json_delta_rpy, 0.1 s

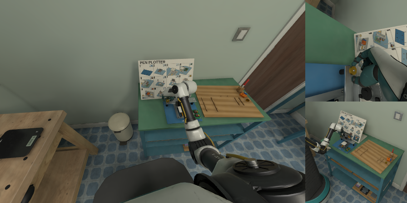R 540 -266 76, 19 -16 -97, 65 76 0, 13, tips 7 28 125, 23 67 126, 6 45 74, -10 41 66, -21 40 60. Base. Head -15 48. Camera 82 -24 655, 62 -17 -76, -26 -97 1

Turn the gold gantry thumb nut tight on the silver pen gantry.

{"arm": {"grip": 0.17}}
